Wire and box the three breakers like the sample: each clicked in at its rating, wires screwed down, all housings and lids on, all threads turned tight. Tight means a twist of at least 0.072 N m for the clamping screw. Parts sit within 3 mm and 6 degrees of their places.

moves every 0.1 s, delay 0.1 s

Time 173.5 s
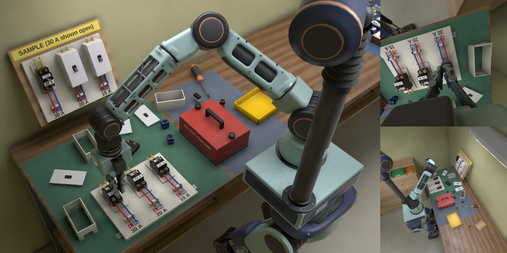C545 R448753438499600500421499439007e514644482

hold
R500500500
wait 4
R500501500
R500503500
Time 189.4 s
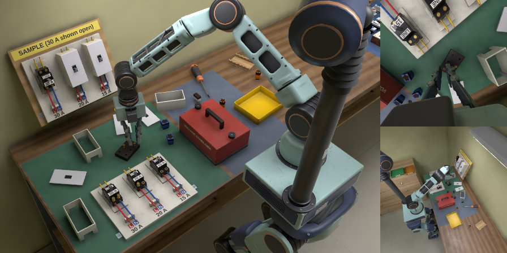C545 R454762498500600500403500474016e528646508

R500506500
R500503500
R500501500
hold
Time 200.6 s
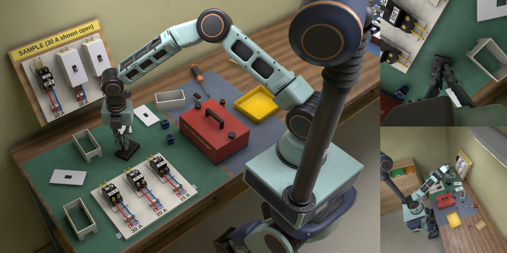C545 R444766496500600500400500501008e520653503

R500493500
R500485500
R501477500
R505468496500498500500
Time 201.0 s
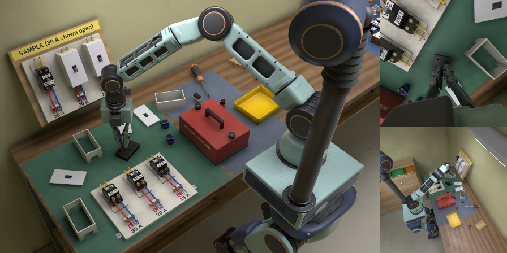C545 R444760496500600500400500501008e522649503

R511462490500494500500
R521461481500488500500
R531466474500484499500
R539475466500480499500
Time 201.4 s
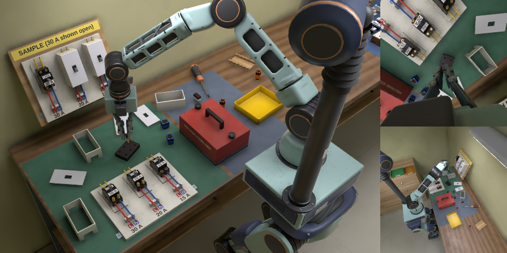C545 R451746490499600501401499489008e528639501

R545484461499476499500
R547497459499475499500e525478495
R546507461499476499500e519485496
R538517467499480499500e509493497
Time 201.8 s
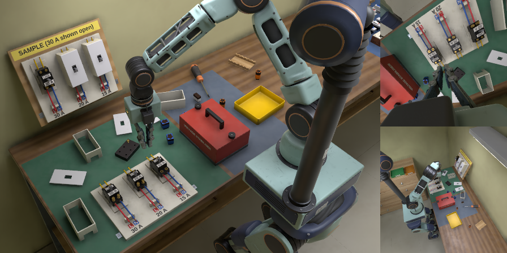C545 R473742471499600500412499452008e543625497

R528523475499485499500e499500499
R516526484499491499500e491506501
R508525493500495500500e489508502
R503519497
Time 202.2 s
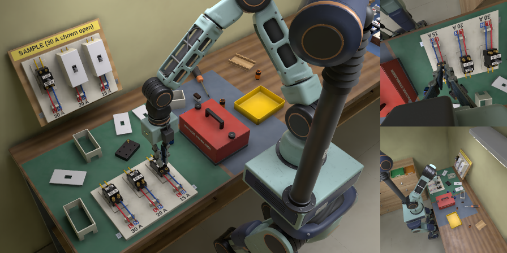C545 R481751464500600500421500439008e542625496

R501512499500500500500
R500505500
hold
hold
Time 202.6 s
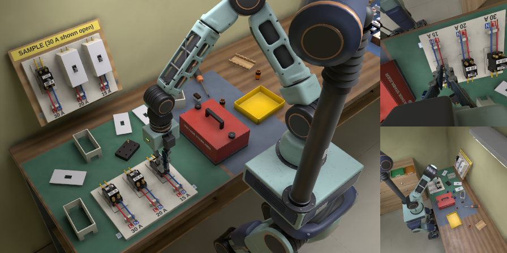C545 R481755464500600500421500438008e538627497

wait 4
R500501500
R499502501
R499504501
R500505501
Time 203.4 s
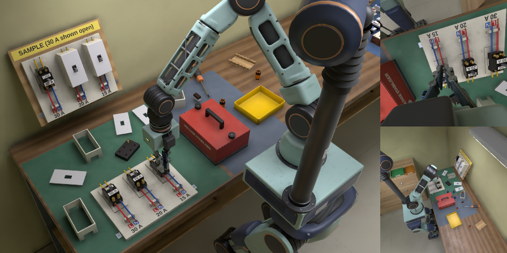C545 R481756464500600500421500438008e538628497

R500504500
R500502500
hold
hold
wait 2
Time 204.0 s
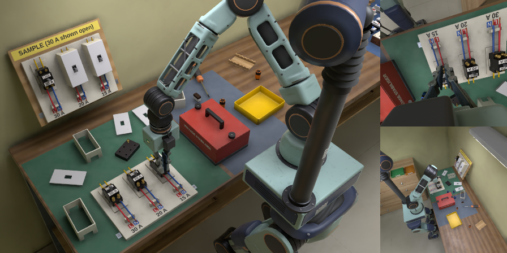C545 R481757464500600500421500438008e537628497

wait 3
R500503500
R500505500
R500505500
R500504500
hold
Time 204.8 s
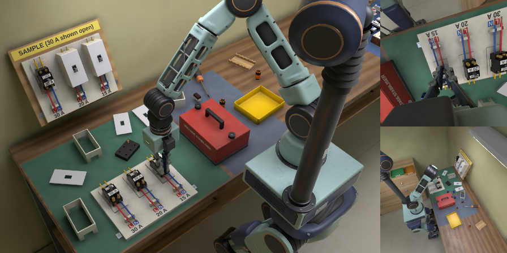C545 R481759464500600500421500438008e536629497

hold
hold
R500500499500500500510
R500500500500500500507
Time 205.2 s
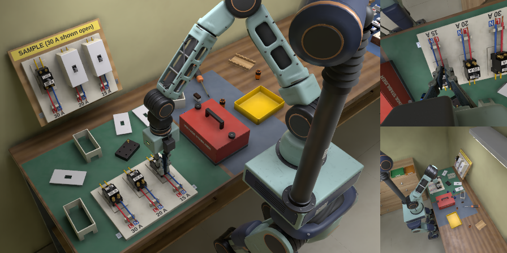C545 R481760464500600500421500438008e536629497

R500500500
hold
hold
hold
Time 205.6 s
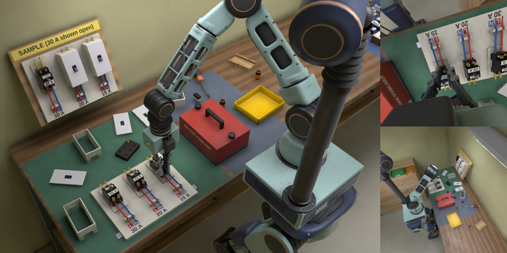C545 R481760464500600500421500438015e536629497

R500497500
R500493500
R499486501
R497479503500502500500
R491474511500506500500
